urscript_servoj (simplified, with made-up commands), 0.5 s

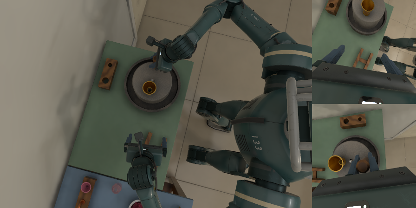R joints 66 44 -60 118 -123 94 55, 492 -168 901, 47 5 -88, 13 -99 1, 25. L joints 61 46 -43 113 -88 92 -21, 432 133 947, 8 -50 -86, -99 -15 0, 110. Torso joints 298. Base. Camera 404 137 1796, 4 -16 -99, -97 -26 1
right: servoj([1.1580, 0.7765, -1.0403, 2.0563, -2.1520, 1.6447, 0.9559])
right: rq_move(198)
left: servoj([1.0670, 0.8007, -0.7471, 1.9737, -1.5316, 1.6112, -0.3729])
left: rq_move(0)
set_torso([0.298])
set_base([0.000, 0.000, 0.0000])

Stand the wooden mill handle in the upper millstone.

right: servoj([1.1260, 0.7828, -1.0575, 2.0570, -2.1855, 1.6126, 0.9582])
right: rq_move(254)
set_base([0.000, 0.000, -0.0001])
